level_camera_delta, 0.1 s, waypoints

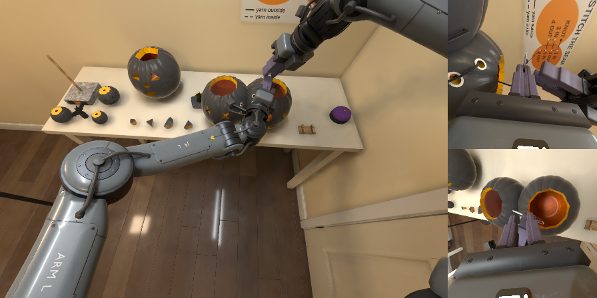R 146 371 467, -35 89 30, 93 31 20, 20. L 145 408 467, 32 -3 95, 15 -99 -8, 2. Base. Camera 634, 0 89 46, 100 0 0

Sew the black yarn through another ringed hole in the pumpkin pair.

R509497496481544511500 L500501500506500517498 B500499500
